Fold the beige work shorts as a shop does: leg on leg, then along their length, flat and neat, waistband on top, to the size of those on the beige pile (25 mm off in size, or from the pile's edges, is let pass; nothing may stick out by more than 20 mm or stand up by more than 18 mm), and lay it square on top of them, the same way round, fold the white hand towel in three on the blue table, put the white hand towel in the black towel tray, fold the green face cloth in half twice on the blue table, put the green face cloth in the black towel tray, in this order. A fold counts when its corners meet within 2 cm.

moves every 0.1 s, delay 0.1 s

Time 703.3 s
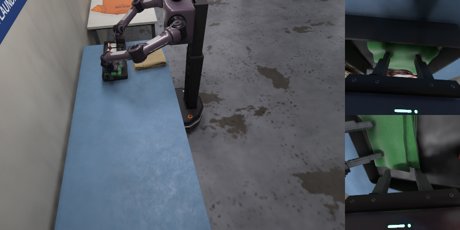C553 R390770582502582443498557582051e427690682 L375771565491582556401500484052e447680502

R502498499500500500500
R501499498
R501499496
R502499496
R502499496
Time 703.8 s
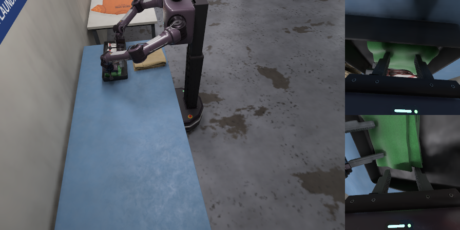C553 R391769580501582443498557582051e427690682 L375771565491582556401500484052e447680502

R501500496
R501500497
R501499498
R499499499
R497499499
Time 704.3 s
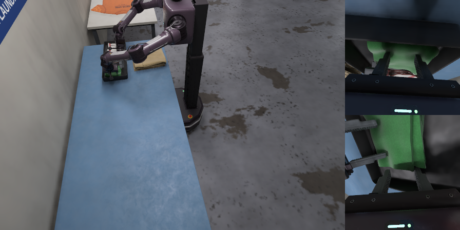C553 R391770579501582443498557582051e426690681 L375771565491582556401500484052e447680502

R498499499
R499500499
hold
hold
R501501501
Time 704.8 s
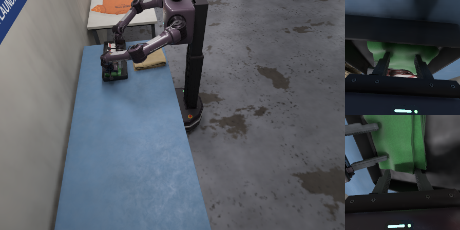C553 R389770578501582443498557582051e426690680 L375771565491582556401500484052e447680502

hold
R501502500
hold
R501501500
hold
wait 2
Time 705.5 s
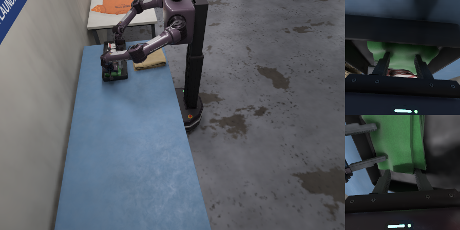C553 R389771578501582443498557582051e426690679 L375771565491582556401500484052e447680502

hold
hold
hold
hold
R501501500
hold
R501502500
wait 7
R501502501500499500500
R501503501500499499500
hold
hold
hold
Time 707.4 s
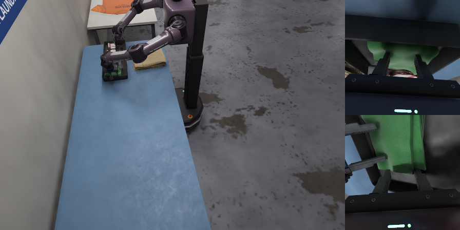C553 R389771578502582443497557582050e425690679 L375771565491582556401500484052e447680502

R501503501
R501503502
R501503503
R501503503
R501502503
R501502504
R501502505
